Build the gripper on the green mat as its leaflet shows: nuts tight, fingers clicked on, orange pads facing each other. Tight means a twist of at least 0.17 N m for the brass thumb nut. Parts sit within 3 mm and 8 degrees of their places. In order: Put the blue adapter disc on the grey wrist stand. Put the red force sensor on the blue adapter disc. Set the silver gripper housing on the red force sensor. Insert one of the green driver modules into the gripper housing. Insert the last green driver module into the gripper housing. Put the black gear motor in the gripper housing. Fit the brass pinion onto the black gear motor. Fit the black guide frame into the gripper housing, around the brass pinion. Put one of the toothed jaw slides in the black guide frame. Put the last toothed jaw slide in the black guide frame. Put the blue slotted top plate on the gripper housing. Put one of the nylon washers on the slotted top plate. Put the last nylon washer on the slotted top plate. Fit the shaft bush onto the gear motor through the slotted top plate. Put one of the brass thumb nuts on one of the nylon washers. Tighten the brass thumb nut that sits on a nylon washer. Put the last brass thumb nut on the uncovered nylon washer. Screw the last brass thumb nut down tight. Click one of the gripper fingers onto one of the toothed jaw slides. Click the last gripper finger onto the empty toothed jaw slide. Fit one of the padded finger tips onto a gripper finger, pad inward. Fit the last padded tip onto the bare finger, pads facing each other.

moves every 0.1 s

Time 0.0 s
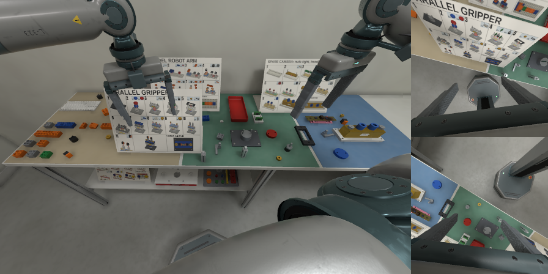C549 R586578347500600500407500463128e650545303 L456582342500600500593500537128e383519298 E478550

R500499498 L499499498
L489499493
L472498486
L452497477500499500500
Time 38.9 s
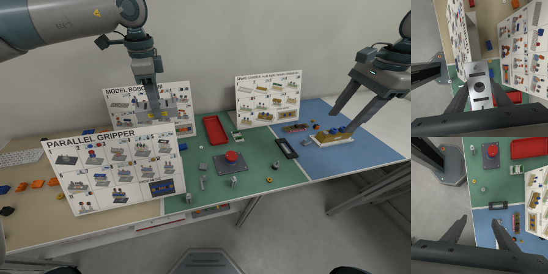C546 R609578344500600500504500600074e656542280 L459575355500600500477500597058e385518322 E500546

L587494489e573486531
L585494489e574488527
L582495489e572489522
L573495490501501499500e566492517
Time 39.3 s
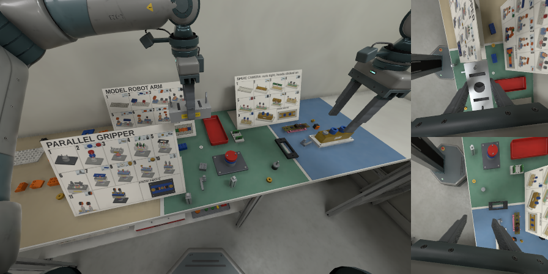C546 R609578344500600500504500600074e656542280 L490573352499600499478500598058e408513331 E500546

L563495491e558493512
L549496493e547496508
L537496494e537497505
L523497496e523499503
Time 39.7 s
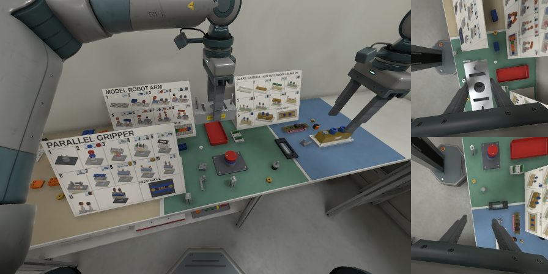C546 R609578344500600500504500600074e656542280 L506573350499600500479500598058e424511334 E500546

Le513501502
hold
hold
hold
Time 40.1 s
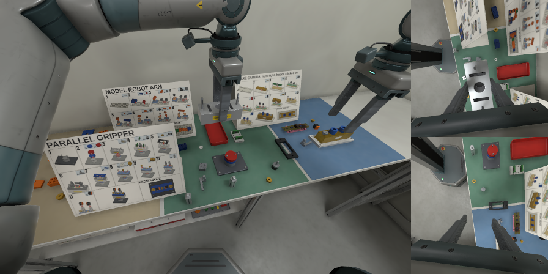C546 R609578344500600500504500600074e656542280 L511573349500600500479500598058e427511335 E500546

hold
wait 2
L497498498
hold
hold
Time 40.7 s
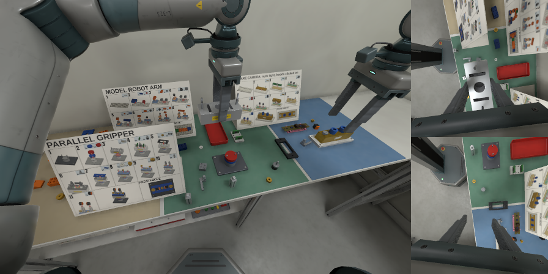C546 R609578344500600500504500600074e656542280 L510573349500600500479500598058e427511335 E500546

hold
hold
B500499500
B502491500
B505477500
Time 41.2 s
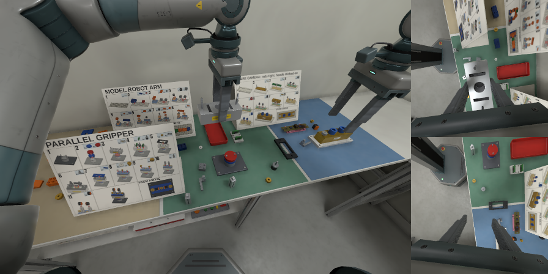C546 R609578344500600500504500600074e657542280 L511573349500600500479500598058e428511335 E500546

B508464501
B509459501
B508463501
B505476500
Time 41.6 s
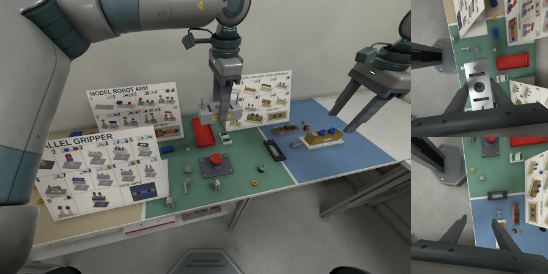C546 R609579344499600500504500600074e652542279 L510573349499600500479500598058e423511334 E500546

hold
hold
hold
hold
